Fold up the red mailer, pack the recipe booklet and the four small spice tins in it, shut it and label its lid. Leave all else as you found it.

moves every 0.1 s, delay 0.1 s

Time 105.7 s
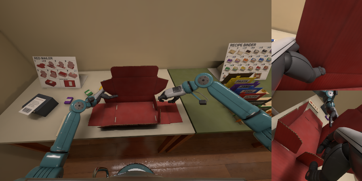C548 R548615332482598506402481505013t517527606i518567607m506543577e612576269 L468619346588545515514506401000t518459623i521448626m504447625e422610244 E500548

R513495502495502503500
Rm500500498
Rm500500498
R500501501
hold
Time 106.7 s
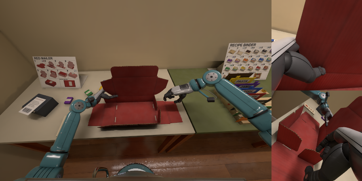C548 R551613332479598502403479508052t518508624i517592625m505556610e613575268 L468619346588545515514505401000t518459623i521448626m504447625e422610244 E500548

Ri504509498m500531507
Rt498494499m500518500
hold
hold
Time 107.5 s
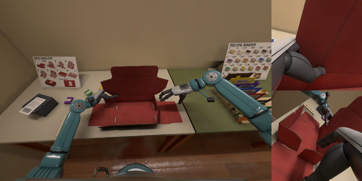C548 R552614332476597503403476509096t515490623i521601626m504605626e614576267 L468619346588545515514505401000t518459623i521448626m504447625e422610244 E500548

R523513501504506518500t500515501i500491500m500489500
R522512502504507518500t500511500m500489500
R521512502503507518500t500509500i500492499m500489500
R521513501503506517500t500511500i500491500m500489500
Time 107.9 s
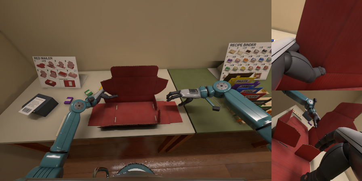C548 R561618332452587511414451516069t515507625i521590626m504591626e616581258 L468619346588545515514505401000t518459623i521448626m504447625e422610244 E500548

R521513501504506517500t500510500i500490500m500488500
R521513501504506517500t500499500i500501500m500500499
R520513501503506518500t501508499i500494499m500497499
R519512501503506517500t500499500i500498500m500497500
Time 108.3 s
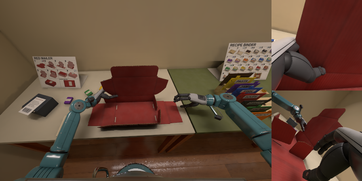C548 R569623333433571521432430519055t515514625i521583626m504584625e612587255 L468619346588545515514505401000t518459623i521448626m504447625e422610244 E500548

R511508501502504510500t500503500i500495500
Ri500497500m500496500
Rt501514498i500491499m500497499
R500501501t500501500i500498500m500498500
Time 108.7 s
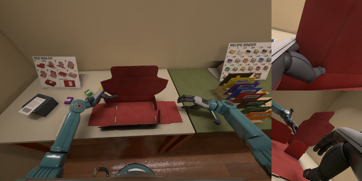C548 R572624333427564524439423520043t516519625i521576625m504578625e609590256 L468619346588545515514505401000t518459623i521448626m504447625e422610244 E500548

hold
R500500501500500500500
R500505503500500501500
R501515505501499503500
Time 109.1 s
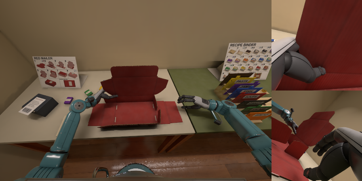C548 R572625333427564525439423520044t515517625i521576626m504577625e609590256 L468619346588545515514505401000t518459623i521448626m504447625e422610244 E500548

R500520505501498503500
R498519504501499503500
R497514502
R494509501
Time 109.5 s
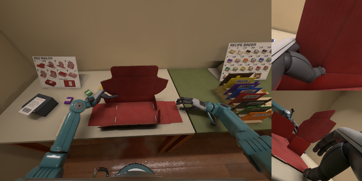C548 R572632335424560525443420518043t515519625i521576626m504577625e602591264 L468619346588545515514505401000t518459623i521448626m504447625e422610244 E500548

R492505501
R491504501499499500500t500496500
R493499500500499501500t500494500
R495493500500500503500t500493500
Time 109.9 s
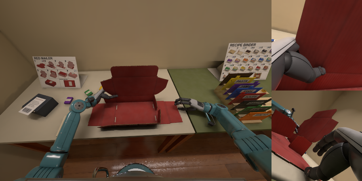C548 R569632335424560524443420517043t514519624i521576626m504577625e601591264 L468619346588545515514505401000t518459623i521448626m504447625e422610244 E500548

R497488500501500506500
R500485499503500509500
R500484499504500512500
R500482499504500513500t502503500
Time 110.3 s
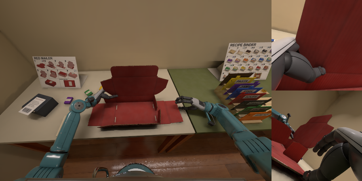C548 R569626334417550526452413515050t514512624i521576626m504577625e601592263 L468619346588545515514505401000t518459623i521448626m504447625e422610244 E500548

R495478500503500511500
R489475500t502505500
R480475501500498501500t502506500
R472479502499495496500t502507501
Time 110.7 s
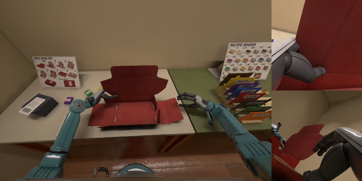C548 R566615334413542526460409512048t514514624i521576626m504577625e602594259 L468619346588545515514506401000t518459623i521448626m504447625e422610244 E500548

R466483502498493493500t503506501
R467483502498491492500t500501500
R467484501498491493500
R467484500499492494500
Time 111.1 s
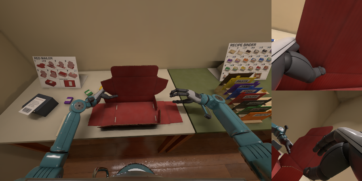C548 R552609334416552515449415509044t516518625i521576626m504577625e603593259 L468619346588545515514505401000t518459623i521448626m504447625e422610244 E500548

R467484499499492494500t499499500
R468485500499492494500
R467490500499493495500
R465497500500495497500e492500510
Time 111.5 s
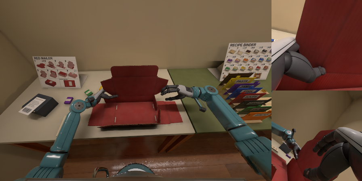C548 R538603333419559505441419504045t515517625i521576626m504577625e601592264 L468619346588545515514505401000t518459623i521448626m504447625e422610244 E500548

R465501500500497498500
R465503500500498498500
R483502500500501499500
R516501501500505501500
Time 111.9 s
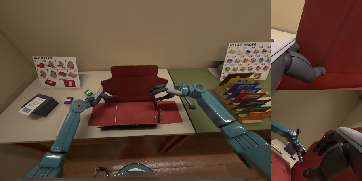C548 R526603332421561503439421502045t515517625i521576626m504577625e597593266 L468618346588545515514505401000t518459623i521448626m504447625e422610244 E500548

R543500503500508502500
R551500503500509502500
R549503503500509502500e519494483
R548508503500509502500e516494485
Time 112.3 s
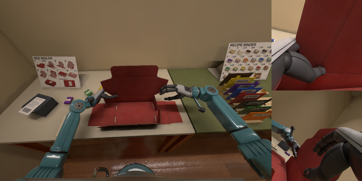C548 R545603333420559513442419509045t515517625i521576626m504577625e605592259 L468619346588545515514505401000t518459623i521448626m504447625e422610244 E500548

R548514503500509502500e511496488
R547518502500508502500e507498491
R542523503501507502500e502500497
R536531503501506502500e496502505
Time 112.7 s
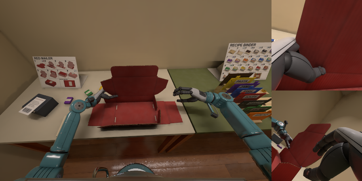C548 R565610335421556523446417515045t515517625i521576626m504577625e608591256 L468619346588545515514505401000t518459623i521448626m504447625e422610244 E500548

R520538502500503502500e488503512
R500541501
R489533501500499500500
R491517501
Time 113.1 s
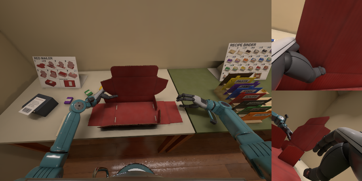C548 R568625335420554525449416516045t515517625i521576626m504577625e602593261 L468619346588545515514505401000t518459623i521448626m504447625e422610244 E500548

R497505501
hold
hold
hold
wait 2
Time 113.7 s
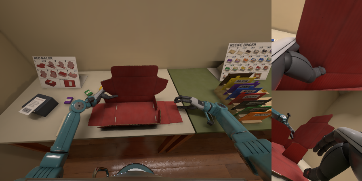C548 R567627335420554525448416516045t515517625i521576626m504577625e601593262 L468619346588545515514505401000t518459623i521448626m504447625e422610244 E500548

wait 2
R509505500499500497500
R517509499498500494500
R513513500498500495500
R503514501499500497500
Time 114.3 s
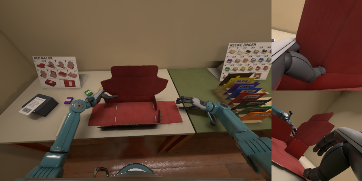C548 R572630334423559524443419518045t515517625i521576626m504577625e602591264 L468619346588545515514505401000t518459623i521448626m504447625e422610244 E500548

R495510501
R493506500
R491504500
R490503501t500496500
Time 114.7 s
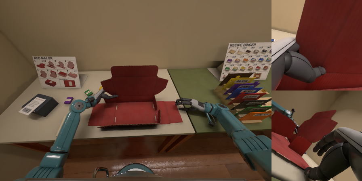C548 R570632334424560524443420518041t515521624i521576626m504577625e601592264 L468619346588545515514505401000t518459623i521448626m504447625e422610244 E500548

Rt500494500
hold
R496503500t501494501
hold
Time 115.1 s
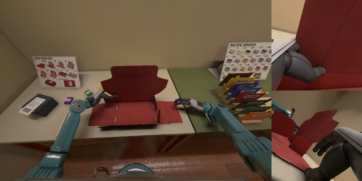C548 R569632334424560524442420518043t514519624i521576626m504577625e601592263 L468619346588545515514505401000t518459623i521448626m504447625e422610244 E500548

Rt501494501
Rt502494501
R494503500t502493501
R494501500
R495499500500500502500t502493501
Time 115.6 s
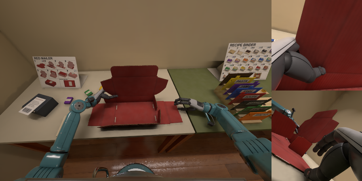C548 R569631334424560524442420518045t514516624i521576626m504577625e601593262 L468619346588545515514506401000t518459623i521448626m504447625e422610244 E500548

R496497500500500503500
R497496500500500503500
R498493500501500505500t504499500
R499489500503500509500
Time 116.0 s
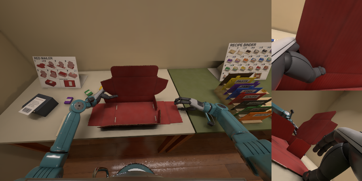C548 R568629334422557525445418517052t515510625i521576626m504577625e601593261 L468619346588545515514505401000t518459623i521448626m504447625e422610244 E500548

R500485499504500512500t503504500
R500482499504500513500t502506500
R496478499503500511500t502508500
R490475500t502508500e506504487
